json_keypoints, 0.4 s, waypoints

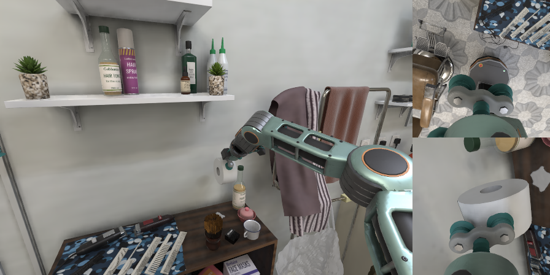R 754 -344 1194, 72 0 -69, -69 0 -72, 0. L 555 247 1369, 0 0 -100, 0 -100 0, 40. Camera 138 -31 1497, 90 -33 -29, -34 -94 0
{"right": {"points": [666.7, -344.9, 1276.7, 760.5, -344.5, 1201.3, 746.8, -344.4, 1186.8]}, "left": {"points": [555.0, 247.4, 1489.5, 555.1, 217.3, 1369.5, 555.1, 277.3, 1369.5]}}

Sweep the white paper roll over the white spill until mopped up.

{"right": {"points": [655.9, -341.4, 1194.1, 750.5, -340.9, 1119.5, 736.9, -340.7, 1104.9]}, "left": {"points": [555.2, 246.8, 1489.5, 555.2, 216.8, 1369.5, 555.2, 276.8, 1369.5]}}
